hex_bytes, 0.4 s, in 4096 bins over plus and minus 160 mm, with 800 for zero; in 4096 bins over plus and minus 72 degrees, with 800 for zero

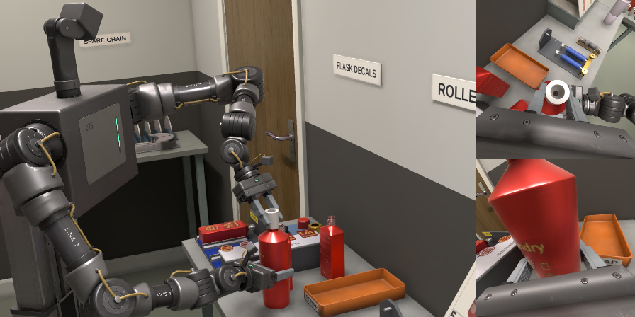R 57 760 1521, 70 21 68, 69 0 -72, 77. L 49 611 1513, 43 75 -50, -76 0 -65, 35. Base. Camera 1738, -2 28 96, 100 7 0

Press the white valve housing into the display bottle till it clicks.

8008008008008008005CE8B27FF72E7FB7FC80289E800800800
